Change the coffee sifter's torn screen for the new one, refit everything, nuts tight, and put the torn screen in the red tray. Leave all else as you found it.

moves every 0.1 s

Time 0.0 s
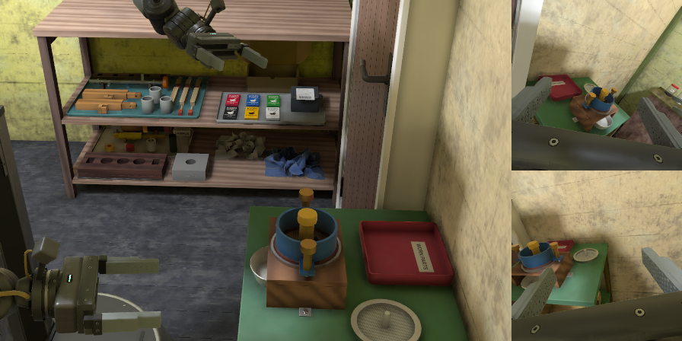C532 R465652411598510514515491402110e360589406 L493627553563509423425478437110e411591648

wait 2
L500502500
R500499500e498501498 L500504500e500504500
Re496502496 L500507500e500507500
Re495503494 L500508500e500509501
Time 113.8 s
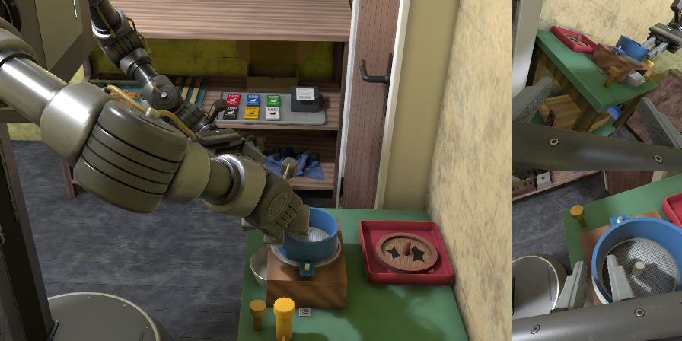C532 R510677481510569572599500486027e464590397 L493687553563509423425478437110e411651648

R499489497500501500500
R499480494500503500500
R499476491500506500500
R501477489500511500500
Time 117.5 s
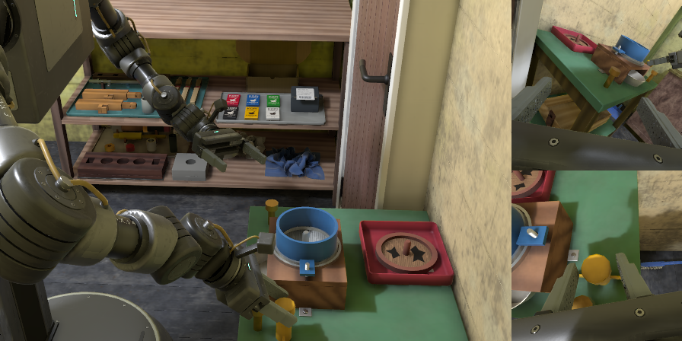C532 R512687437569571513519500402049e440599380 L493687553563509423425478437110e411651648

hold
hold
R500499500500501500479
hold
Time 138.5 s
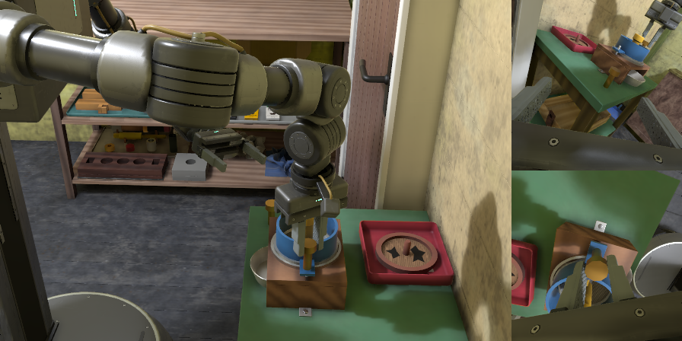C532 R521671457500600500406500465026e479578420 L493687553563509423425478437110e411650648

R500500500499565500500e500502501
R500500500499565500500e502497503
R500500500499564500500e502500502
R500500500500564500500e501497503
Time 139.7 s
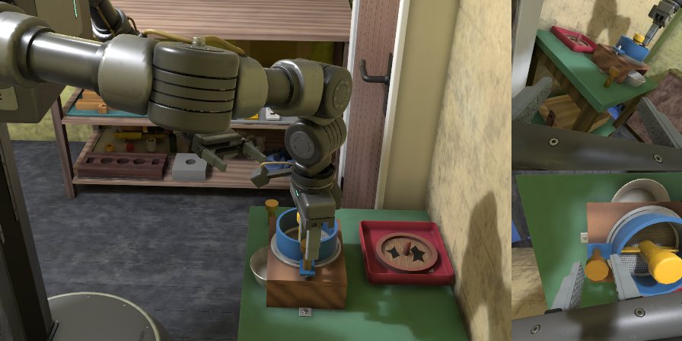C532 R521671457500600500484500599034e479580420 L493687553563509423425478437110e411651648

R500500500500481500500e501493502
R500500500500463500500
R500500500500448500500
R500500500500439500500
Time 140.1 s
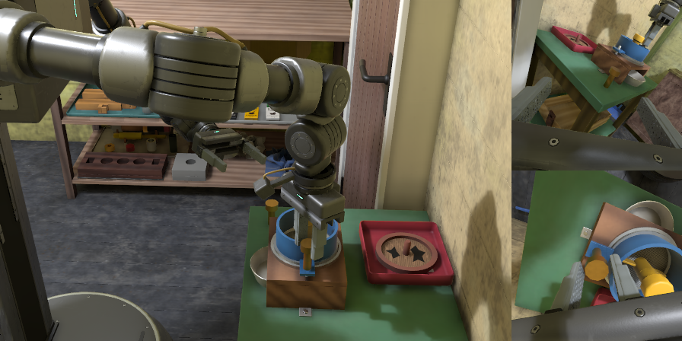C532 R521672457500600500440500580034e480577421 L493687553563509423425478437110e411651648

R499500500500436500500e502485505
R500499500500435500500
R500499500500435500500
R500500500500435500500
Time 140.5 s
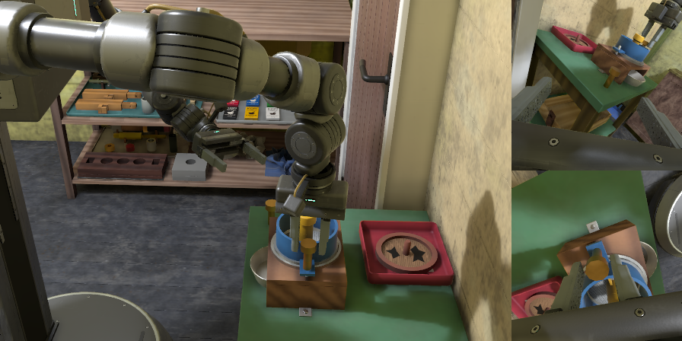C532 R521672457500600500400500509034e481572423 L493687553563509423425478437110e411650648

R500500500500435500500
R500500500500435500500
R500499500500435500500e500497501
R500500500500436500500
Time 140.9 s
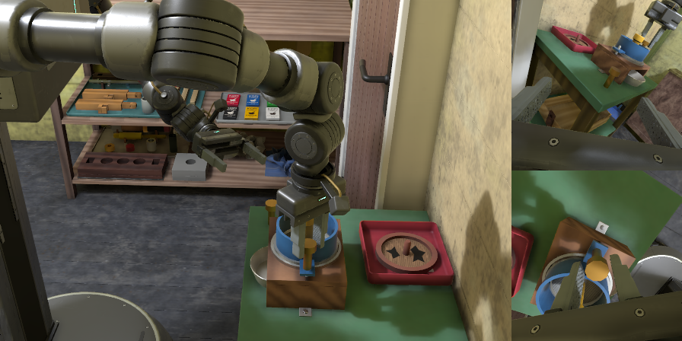C532 R521672457500600499420500440034e481568424 L493687553563509423425478437110e411650648

R500500500501435500500e499501498
R500499499500436500500e500497501
R500499500500436500500e499502497
R500499500500436500500
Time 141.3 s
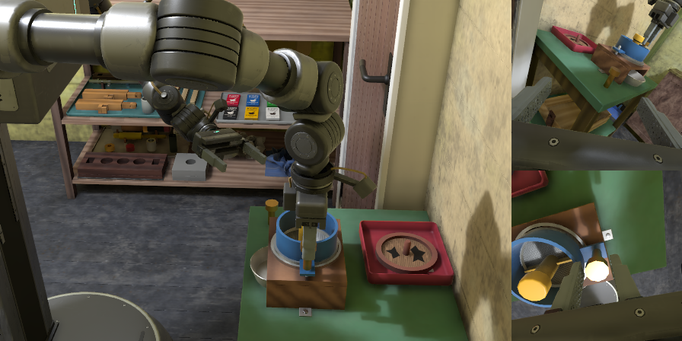C532 R521671457500600500490500400034e481568424 L493687553563509423425478437110e411651648

R500500500500435500500e500503499
R500500500500435500500e500502499
R500501500500435500500
R500501499500435500500e500501500
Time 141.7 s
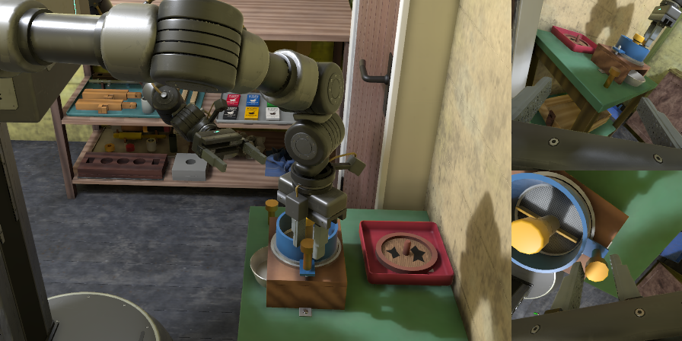C532 R521672457500600500575500434034e481569424 L493687553563509423425478437110e411650648

R500500500500435500500
R500499500500437500500e500503500
R500499500500445500500
R500500500500456500500e500501500
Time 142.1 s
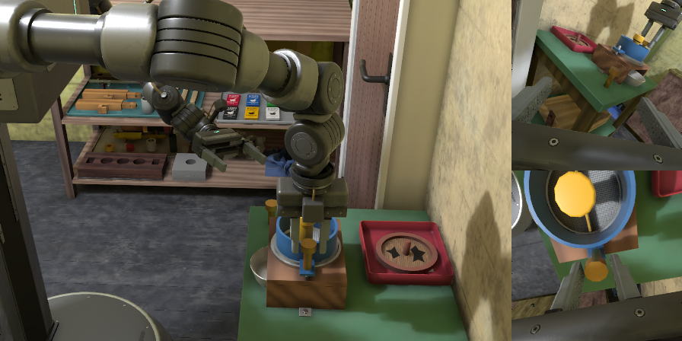C532 R521672457500600500600500504034e481569424 L493687553563509423425478437110e411651648

R500500500500473500500
hold
hold
R499500500500500500465
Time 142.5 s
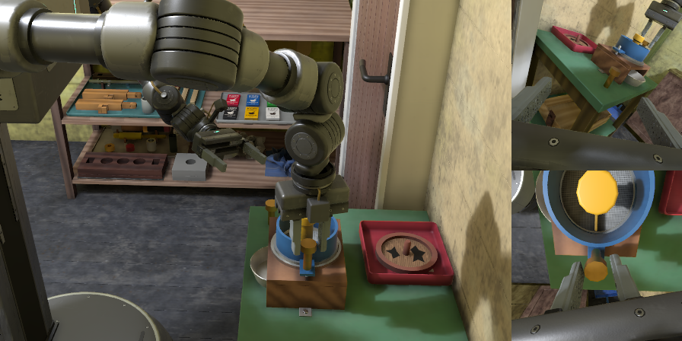C532 R521672457500600500598500521034e481568424 L493687553563509423425478437110e411651648

hold
hold
hold
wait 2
R501500500500519500500
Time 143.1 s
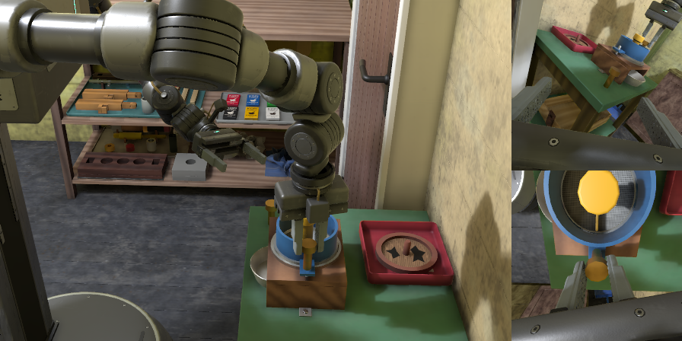C532 R521672457500600500598500521026e481568424 L493687553563509423425478437110e411651648

R501500500500538500500
R501500500500554500500
R500500500500560500500
R500500500500564500500
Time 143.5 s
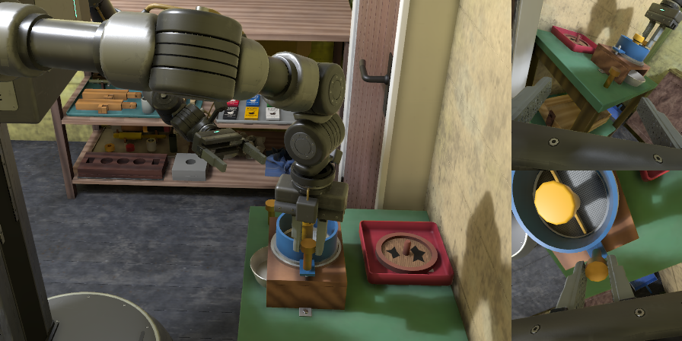C532 R521672457500600500593500463026e480572422 L493687553563509423425478437110e411651648

R500500500500565500500
R500500500500565500500
R500500500500565500500
R500500500500565500500e500507498
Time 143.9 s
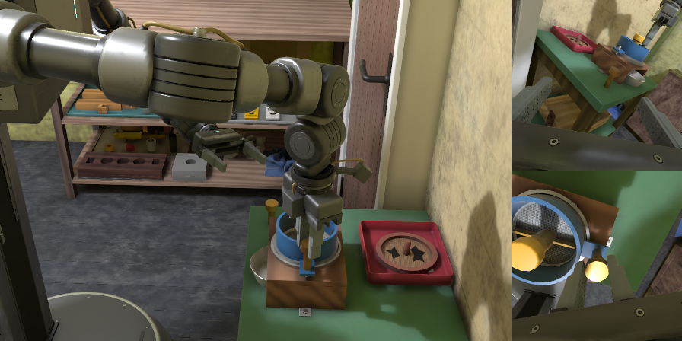C532 R521672457500600500534500406026e480578420 L493687553563509423425478437110e411651648

R500500500500564500500e500504499
R500500500500564500500e501500500
R500500500500564500500e501499500
R500500500500565500500e499498500
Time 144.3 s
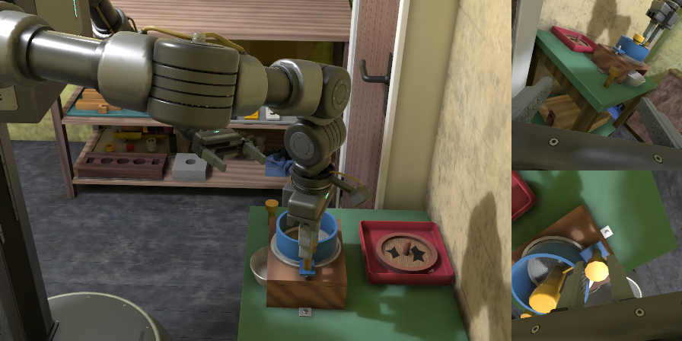C532 R521672457500600500454500411026e480578420 L493687553563509423425478437110e411651648

R500500500500565500500e501500500
R500500500500564500500e501500500
R500500501500565500500e500501500
R500500501500565500500e502500500
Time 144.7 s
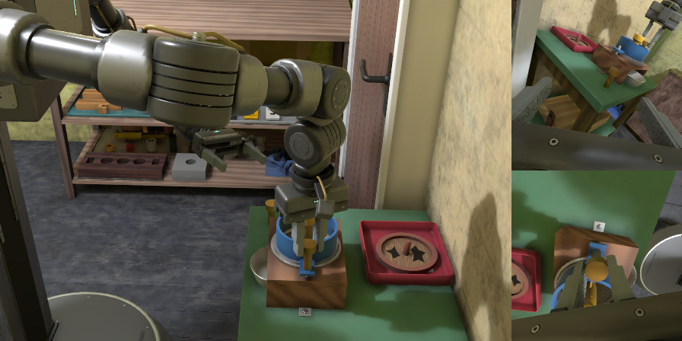C532 R521672457500600500406500465026e480578420 L493687553563509423425478437110e411650648

R500500501499565500500e500500502
R500500501500565500500e501500500
R500500501500565500500e502500501
R500500501500564500500e501498501
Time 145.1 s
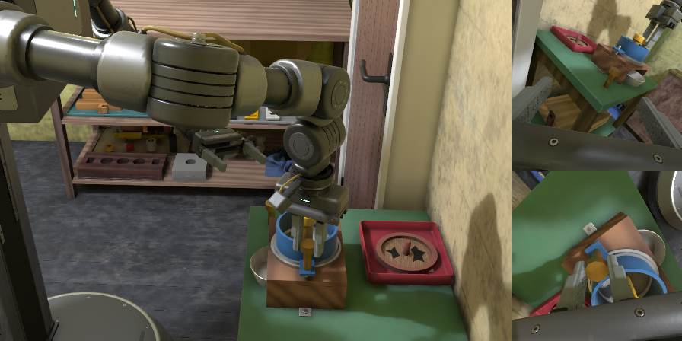C532 R521672457500600500416500555026e479578420 L493687553563509423425478437110e411651648

R501500500500563500500
R501500500500555500500e501502500
R501500500500544500500e501497501
R501500500500527500500
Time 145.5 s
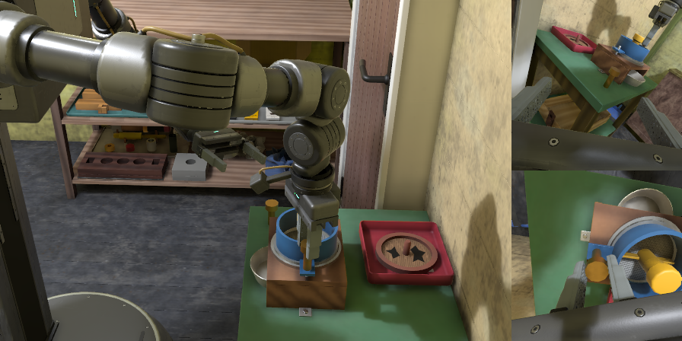C532 R521672457500600500474500596026e479578420 L493687553563509423425478437110e411651648

hold
hold
hold
R501500500500500500513
hold
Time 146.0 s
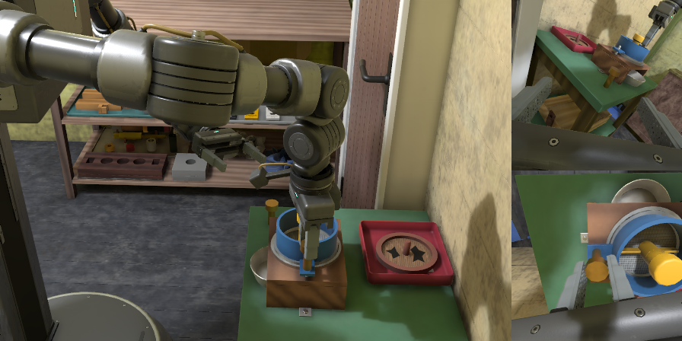C532 R521672457500600500484500599026e480578420 L493687553563509423425478437110e411651648

hold
R500500500
hold
hold
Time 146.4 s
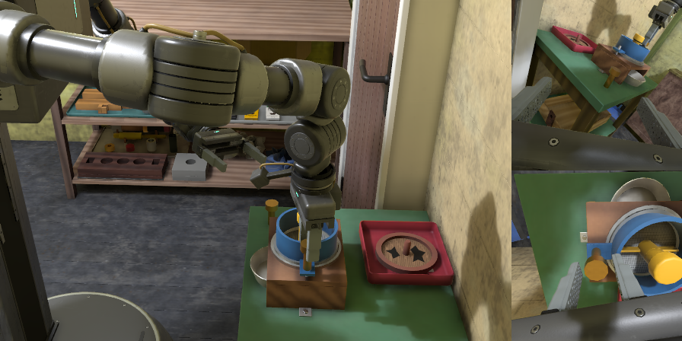C532 R521672457500600500484500599039e480578420 L493687553563509423425478437110e411651648

hold
R500495500
R500489500
R500478501500497500500
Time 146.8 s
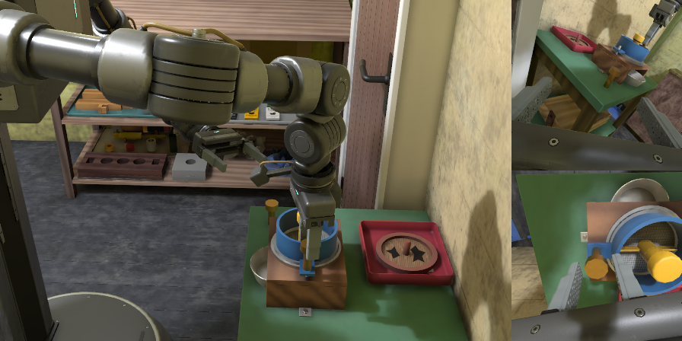C532 R521670457500600500484500599039e480577420 L493687553563509423425478437110e411651648

R499471505500494500500e500474503
R496474518500488500500e503471511
R492485534500484501500e508478523
R489497548500481501500
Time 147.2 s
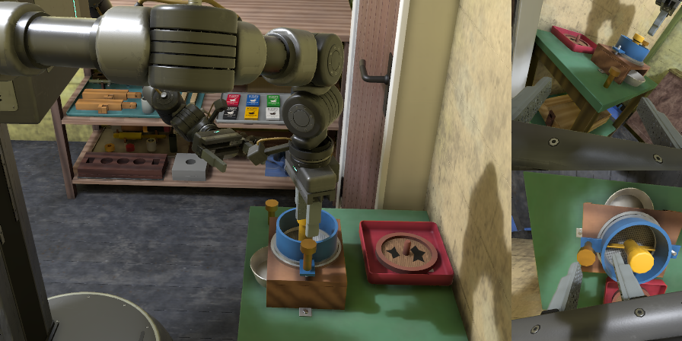C532 R520662463500600500471500596039e480568423 L493687553563509423425478437110e411651648

R489503554500480500500
R488506556500479500500
R487507557500479500500
R487507557500480500500
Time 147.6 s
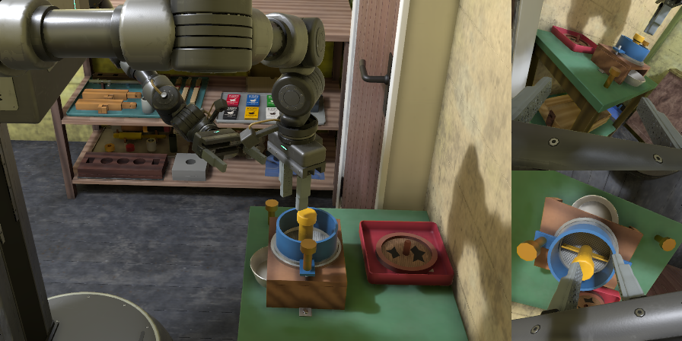C532 R515663483500600500447500585039e485569437 L493687553563509423425478437110e411651648

R487508558500480500500e509504547
R488507557500480500500e507503547
R488509555500480500500e504502550
R489514548500480500500e502509545
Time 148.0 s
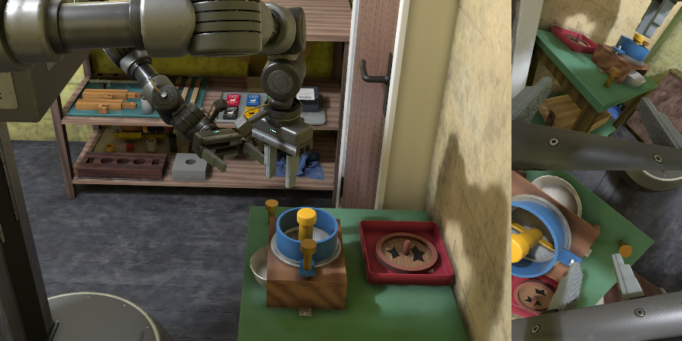C532 R510666505500600500427500568039e488570455 L493687553563509423425478437110e411651648

R491521540500480500500
R494526527501482500500
R497530515501485500500
R499525506501490500500
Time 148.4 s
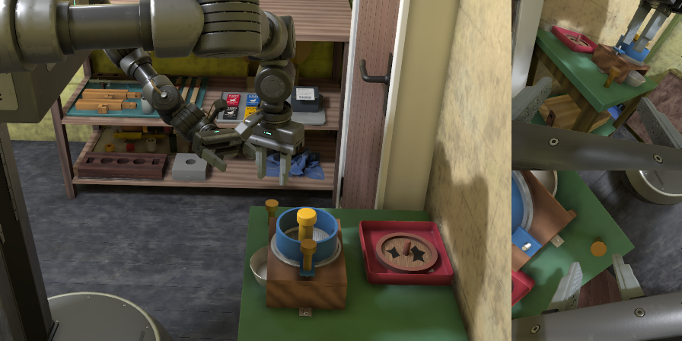C532 R508674516500600500414500551039e488577467 L493687553563509423425478437110e411651648

R499517502500493500500
R499509500
hold
hold
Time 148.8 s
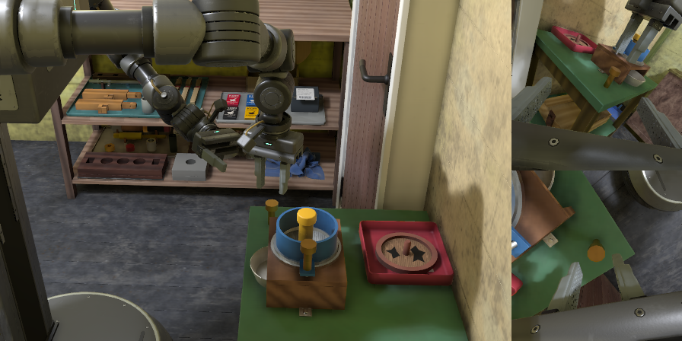C532 R507680517500600500410500543039e488580468 L493687553563509423425478437110e411651648

hold
hold
R501503500
R501508500
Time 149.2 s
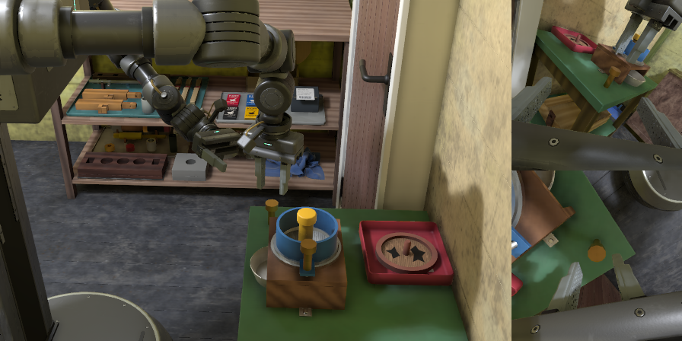C532 R508681517500600500410500544039e488580468 L493687553563509423425478437110e411651648

R500517499
R500523499
R500523499
R500519500
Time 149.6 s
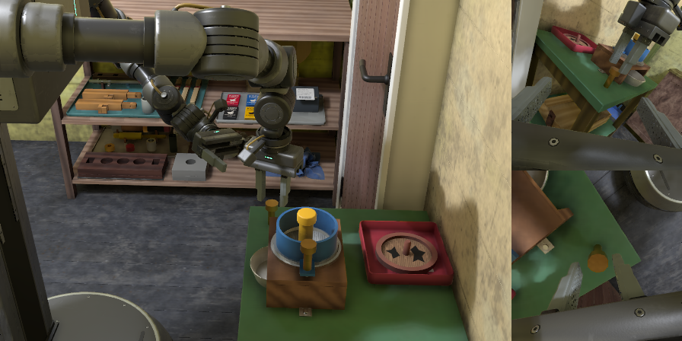C532 R508688517499600500410500544039e487585469 L493687553563509423425478437110e411651648

R499514501
R499510500
R500506500
hold
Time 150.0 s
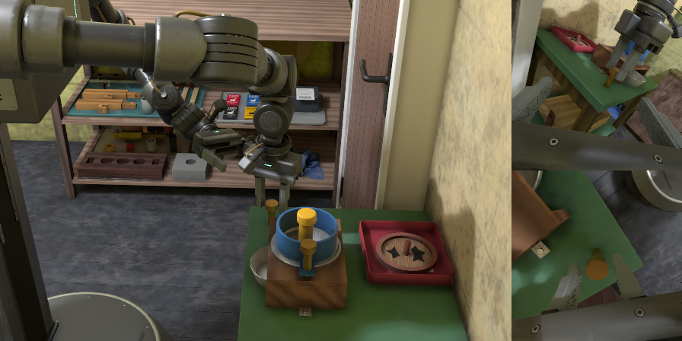C532 R508692517500600500410500544039e487589470 L493687553563509423425478437110e411651648

hold
R500500500500500500460
hold
hold
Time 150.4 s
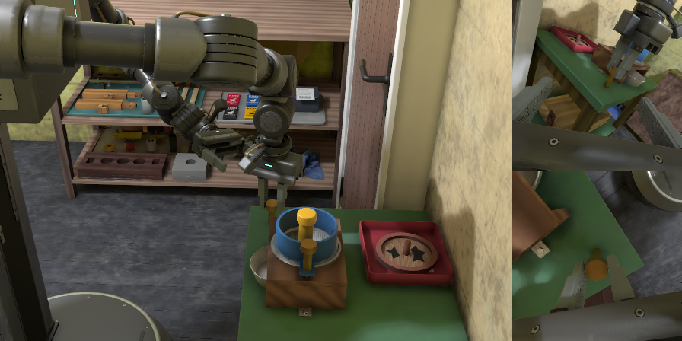C532 R508692517500600500410500544027e487589470 L493687553563509423425478437110e411651648

hold
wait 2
R500494500
R500488499500499500500
R501480498500494500500
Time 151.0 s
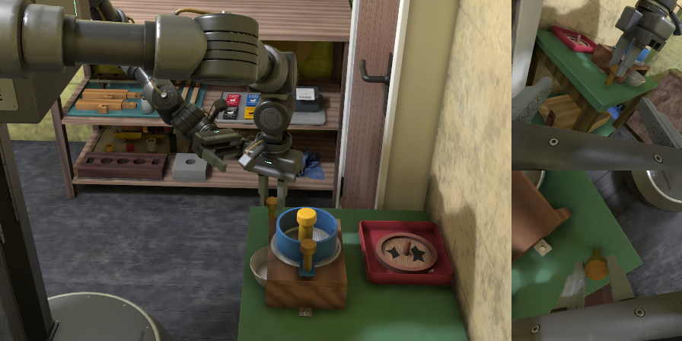C532 R508689517500600500410500543026e487588470 L493687553563509423425478437110e411651648

R503475495500489500500
R508470489500484500500
R513467483500481500500
R517467477500479500500
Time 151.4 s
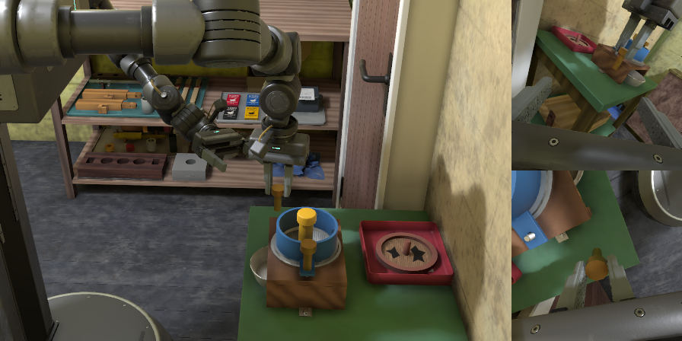C532 R511679512500600500403500523026e488579466 L493687553563509423425478437110e411651648

R518468475500478500500
R519469474500479500500
R519469475500479500500e498471485
R518471475500479500500e497472487
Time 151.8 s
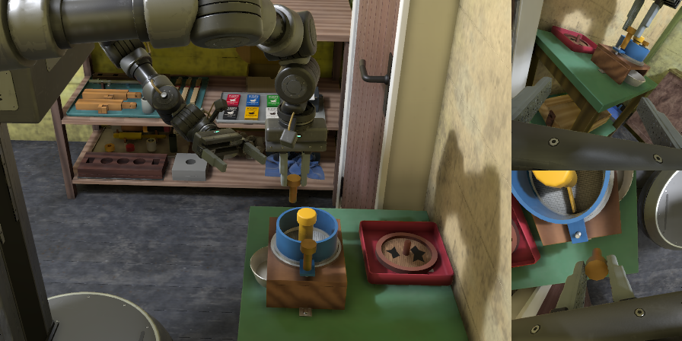C532 R518667503500600500400500495026e488568459 L493687553563509423425478437110e411651648

R517474476500479500500e496473488
R513486481500481500500
R509498488500484500500
R504508495500489500500
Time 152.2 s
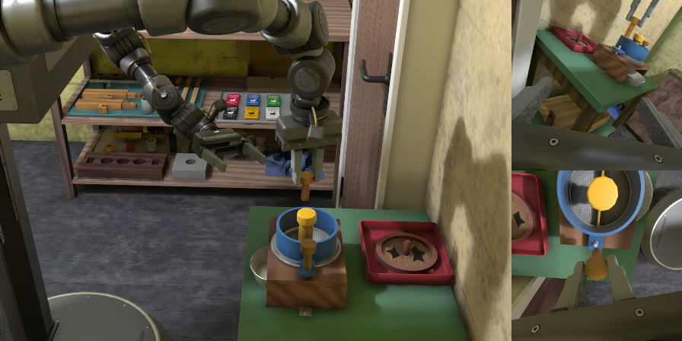C532 R523663497500600500404500472026e487561456 L493687553563509423425478437110e411651648

R502510498500491500500
R500507500500480500500e501506500
R500502500500464500500e501504501
R500500500500450500500e500501499
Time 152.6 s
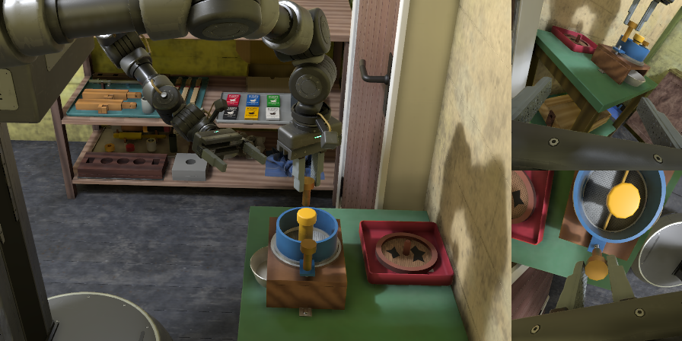C532 R523665496500600500418500443026e487564457 L493687553563509423425478437110e411651648

R500500500500443500500e500501499
R500500500500439500500
R500499500500438500500e500499500
R500499500500438500500e500501498
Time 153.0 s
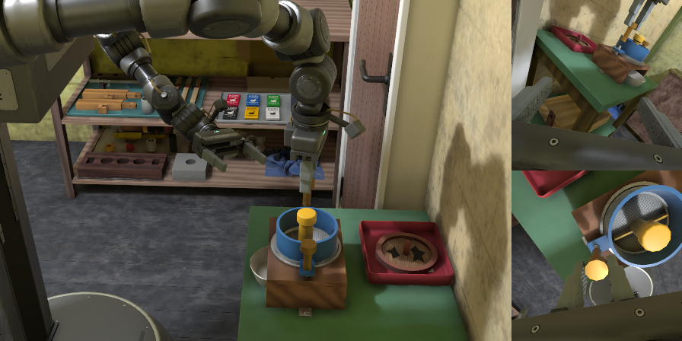C532 R523665496500600500472500404026e487563457 L493687553563509423425478437110e411651648

R499500500500438500500
R500500500500438500500e500500500
R500499500500438500500e500501498
R500499500501438500500
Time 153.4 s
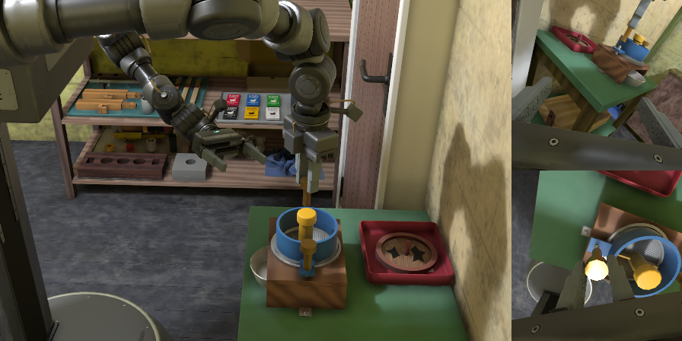C532 R523665497500600500557500418026e487564457 L493687553563509423425478437110e411651648

R500500500501438500500e500500499
R499499499500438500500e500500498
R499499500500438500500
R500499500500438500500e500499501
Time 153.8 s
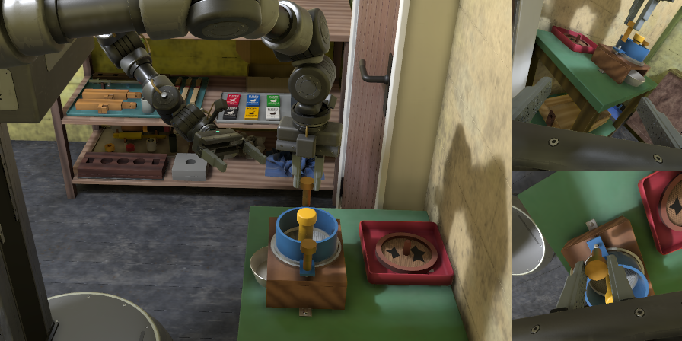C532 R523665496500600500597500474026e487563456 L493687553563509423425478437110e411651648

R500500500500438500500e500501499
R500500500500438500500
R500500500500439500500
R500499500500446500500
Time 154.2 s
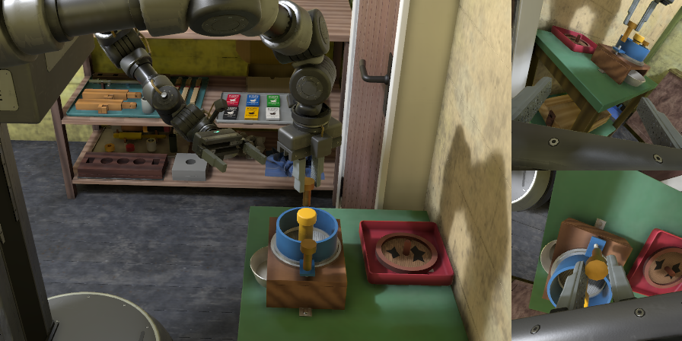C532 R523665496500600500581500559026e487562458 L493687553563509423425478437110e411651648

R499499500500458500500
R500502500500474500500
R500506500
R500507500
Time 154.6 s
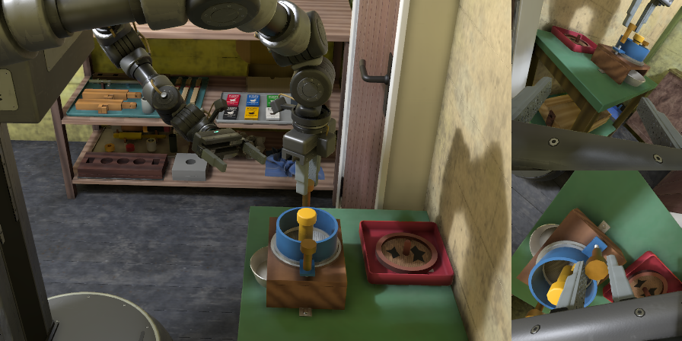C532 R523667496500600500559500581026e486560460 L493687553563509423425478437110e411651648

R500506500
hold
R499501500500500500500
hold
hold
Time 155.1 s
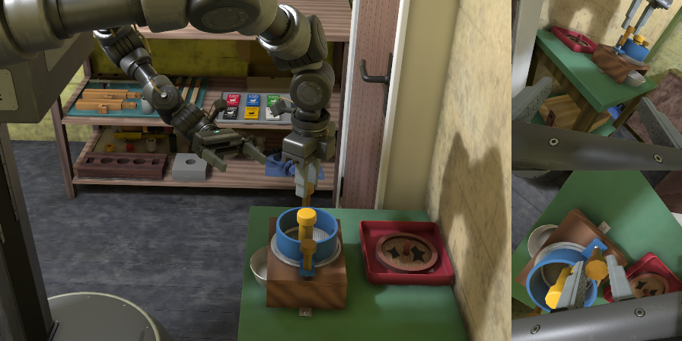C532 R523668496500600500559500581026e487561460 L493687553563509423425478437110e411651648

hold
R500501500
R500503500
R500506500
R500507500
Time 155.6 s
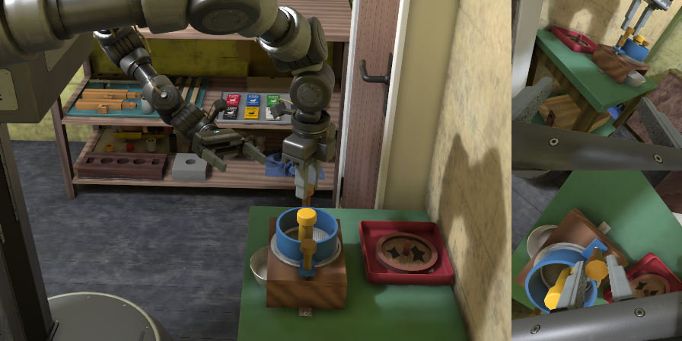C532 R523669496500600500559500581026e487562460 L493687553563509423425478437110e411651648

R500506500
R500505500
hold
R500501500
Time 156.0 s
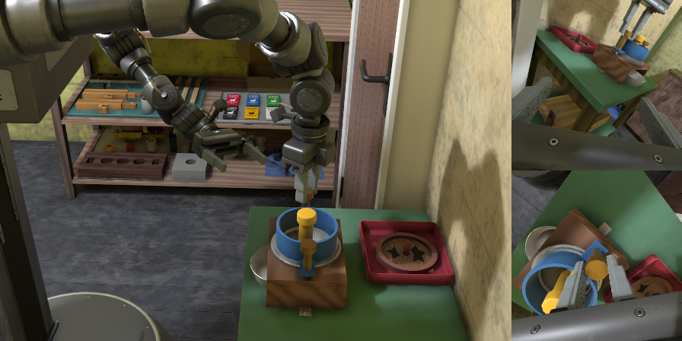C532 R523671496500600500559500581026e487564460 L493687553563509423425478437110e411651648

hold
hold
R500501500500518500500
R500501500500536500500
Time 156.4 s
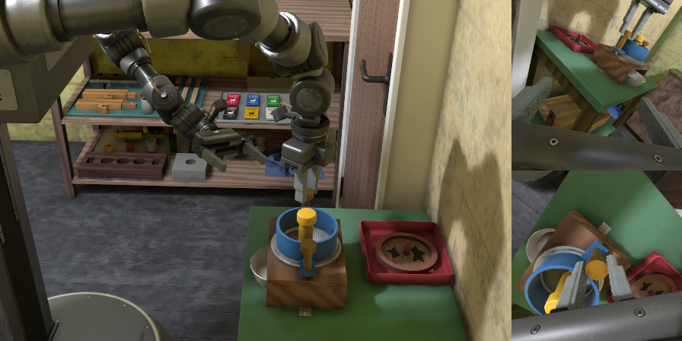C532 R523671496500600500563500578026e487564460 L493687553563509423425478437110e411651648

R500501500500553500500
R500501500500559500500
R500501500500562500500
R500501500500562500500
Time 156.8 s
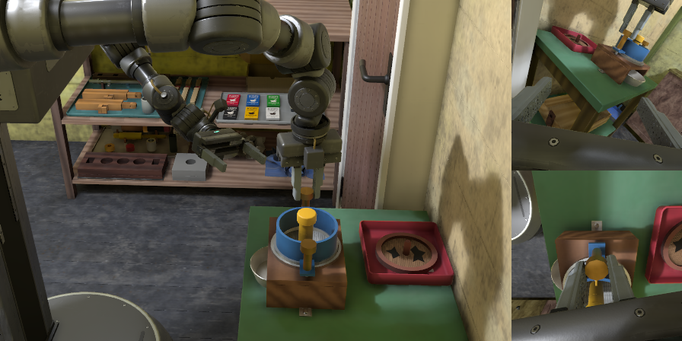C532 R523671496500600500600500507026e488569456 L493687553563509423425478437110e411651648

R500501500500563500500
R500501500500563500500
R500501500500563500500
R501501500500563500500
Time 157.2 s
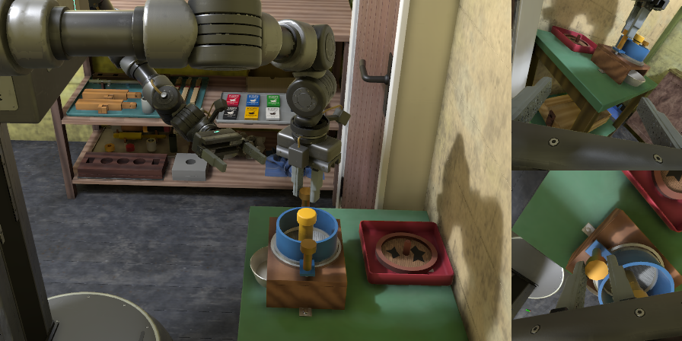C532 R523671496500600500581500441026e488575453 L493687553563509423425478437110e411651648

R501501500500563500500
R501501500500563500500e500508499 Le499500500
R501501499500563500500e500501501 Le499500500
R501501499500563500500
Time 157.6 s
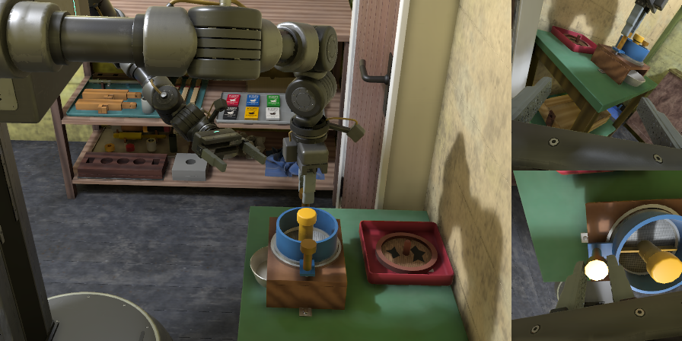C532 R523671496500600500503500400026e488578452 L493687553563509423425478437110e411651648

R501501499500563500500e500500502 Le501500500
R501501499500562500500e500498503 Le501500500
R501501499500563500500e501497502
R501501499500563500500e501499501
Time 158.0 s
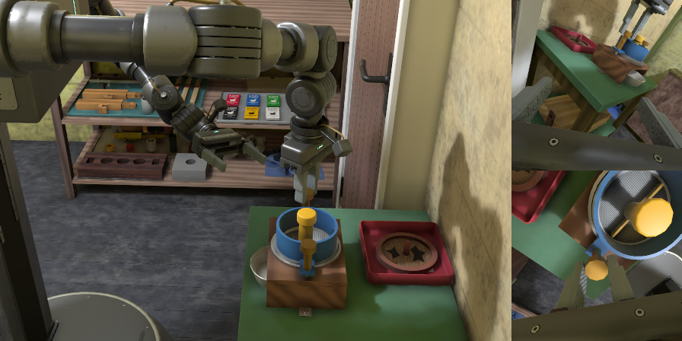C532 R523671497500600500438500422026e488578453 L493687553563509423425478437110e411651648

R501501499500563500500e501500501
R500501499500562500500e500501502 Le500501500
R500501499500562500500e501501500
R500501499500563500500e500503499
